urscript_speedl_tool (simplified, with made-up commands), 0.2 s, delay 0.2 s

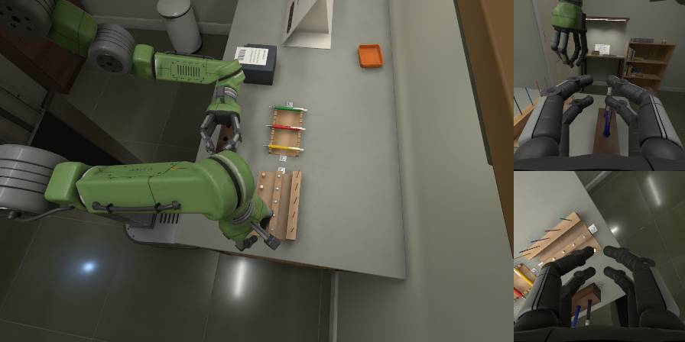R -38 554 80, 11 99 -9, -66 1 -75, 12, tips 18 -15 146, 18 14 147, -18 14 147, -18 -14 147. L -123 556 283, -6 0 -100, -100 -2 6, 17, tips 19 17 146, 18 -17 146, -18 -17 147, -18 17 147. Base. Camera 716, -4 93 37, 100 5 0

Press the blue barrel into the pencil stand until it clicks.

right: speedl(in_tool([0.002, -0.002, 0.002, 0.00, 0.00, 0.00]), a=5)
right: rq_move(230)
right: set_thumb([0.000, 0.000, 0.000])
right: set_index([0.000, 0.000, 0.000])
right: set_middle([0.000, 0.000, 0.000])
right: set_ring([0.000, 0.000, 0.000])
left: speedl(in_tool([0.050, -0.091, -0.014, 0.00, 0.00, 0.00]), a=5)
left: rq_move(220)
left: set_thumb([0.000, 0.000, 0.000])
left: set_index([0.000, 0.000, 0.000])
left: set_middle([0.000, 0.000, 0.000])
left: set_ring([0.000, 0.000, 0.000])
set_base([0.000, 0.000, 0.00])
